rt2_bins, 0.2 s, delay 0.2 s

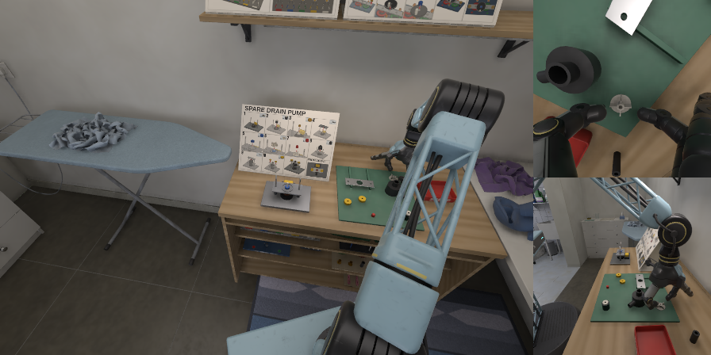R 671 -570 831, 0 0 -100, 99 10 0, 46, tips 0 -36 158, 30 122 159, 0 34 160, -30 124 157. Camera 19 183 1639, 68 -17 -71, -24 -97 0

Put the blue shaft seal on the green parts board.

0 122 135 145 128 128 131 199 128 133 128 128 128 128 128 127 128 128 128 128
